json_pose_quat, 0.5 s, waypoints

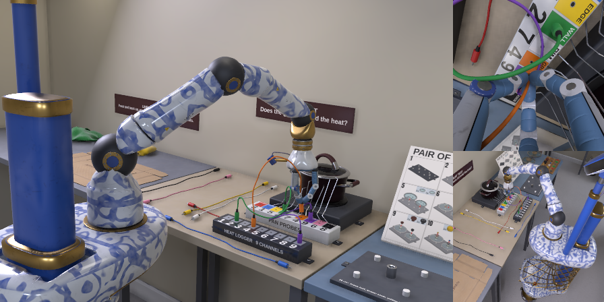R 506 -331 102, -6 -8 -99, 99 -16 -5, 2, tips 0 -9 147, 8 5 147, -8 5 147. Base. Camera -822 -814 590, 84 48 -24, 50 -87 4
{"arm": {"position": [0.506, -0.331, 0.102], "rotation": [0.011, 0.761, 0.646, -0.052], "gripper": 0.002, "thumb": [0.000, -0.009, 0.147], "index": [0.008, 0.005, 0.147], "middle": [-0.008, 0.005, 0.147]}, "base": [0.000, 0.000, 0.000]}

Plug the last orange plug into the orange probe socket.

{"arm": {"position": [0.506, -0.330, 0.093], "gripper": 0.000, "thumb": [0.000, -0.005, 0.145], "index": [-0.001, 0.000, 0.142], "middle": [-0.006, 0.004, 0.146]}}
